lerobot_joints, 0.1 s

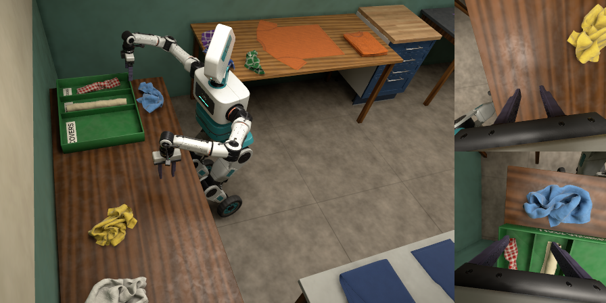R joints 95 86 -70 95 88 -112 22, 376 -537 165, 4 -7 -100, 24 97 -6, 113. L joints 110 45 -99 81 103 -98 -69, 522 292 154, 0 0 -100, 97 -26 0, 50. Torso joints 265. Base. Camera 1013 1286 1606, -44 -51 -74, -84 54 12
{"right_j1.pos": 94.5, "right_j2.pos": 85.5, "right_j3.pos": -70.3, "right_j4.pos": 95.3, "right_j5.pos": 87.9, "right_j6.pos": -112.4, "right_j7.pos": 22.2, "right_grip.pos": 88, "left_j1.pos": 110.3, "left_j2.pos": 45.4, "left_j3.pos": -98.8, "left_j4.pos": 81.1, "left_j5.pos": 103.0, "left_j6.pos": -97.7, "left_j7.pos": -69.3, "left_grip.pos": 39, "t1.pos": 264.7, "forward.pos": 0.0, "left.pos": 0.0, "turn_left.pos": 0.0}

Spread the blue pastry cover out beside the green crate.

{"right_j1.pos": 93.4, "right_j2.pos": 90.9, "right_j3.pos": -69.7, "right_j4.pos": 107.5, "right_j5.pos": 92.1, "right_j6.pos": -113.5, "right_j7.pos": 29.6, "right_grip.pos": 94, "left_j1.pos": 110.3, "left_j2.pos": 45.4, "left_j3.pos": -98.8, "left_j4.pos": 81.2, "left_j5.pos": 103.0, "left_j6.pos": -97.6, "left_j7.pos": -69.3, "left_grip.pos": 39, "t1.pos": 264.6, "forward.pos": 0.1, "left.pos": 0.0, "turn_left.pos": 0.0}
